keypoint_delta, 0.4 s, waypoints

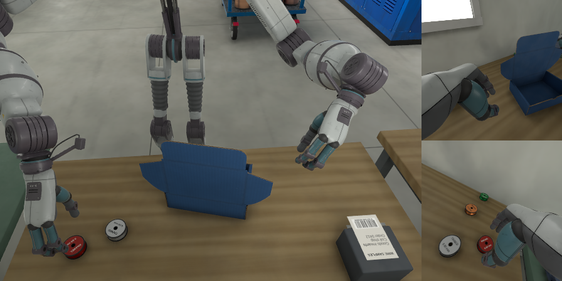R -369 657 352, 9 100 0, -2 1 -100, 74, tips 22 11 153, 30 105 155, 6 106 155. L 245 577 529, -44 90 2, 19 7 98, 29, tips 22 -33 153, 30 -82 155, 6 -83 154. Base. Camera 1542, -1 70 71, 100 1 0

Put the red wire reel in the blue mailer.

R497505498500500502501499493t500499500i500500500m500500500 L500501499494498476503502525t502479495i500514496m500508498 B500500500
